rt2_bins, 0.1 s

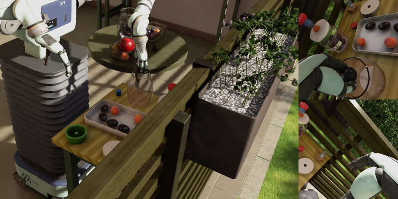R 431 -360 381, 0 0 -100, 100 0 0, 81, tips 13 -10 103, 18 89 104, 3 90 105. L 468 105 185, -26 16 -95, -84 45 30, 27, tips 14 -38 102, 18 -78 107, 3 -77 106. Base. Camera 1127 -1040 939, -37 73 -58, 86 50 8

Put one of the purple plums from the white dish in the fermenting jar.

0 128 128 128 128 128 128 0 128 128 128 128 128 128 128 128 128 127 128 119 129 131 126 218 128 128 128 128 128 128 128 128 128 128 128 128
